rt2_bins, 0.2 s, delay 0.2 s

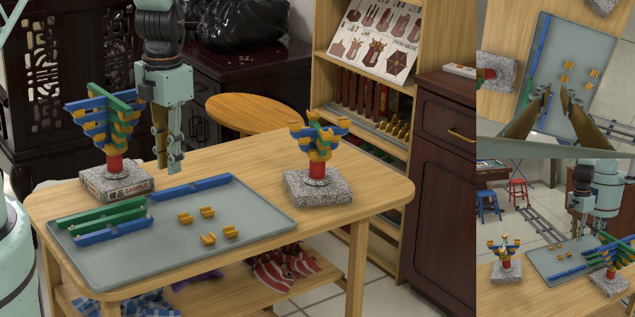R 585 436 165, 2 0 -100, 17 -98 0, 28. Base. Camera -79 -1015 923, 46 78 -43, 86 -51 -1

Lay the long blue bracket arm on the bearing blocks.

0 93 128 111 128 128 116 215 128 128 128
